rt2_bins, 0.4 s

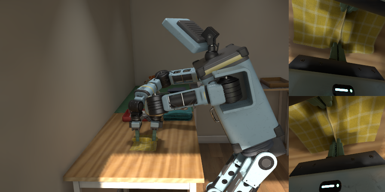R 529 -111 802, 1 -1 -100, 1 100 -1, 2. L 430 -111 802, 12 0 -99, 0 -100 0, 2. Base. Camera 263 1467 1430, 13 -97 -22, -99 -12 -6

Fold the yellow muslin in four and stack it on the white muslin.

0 128 128 150 133 133 128 255 128 128 150 128 128 128 255 128 128 128
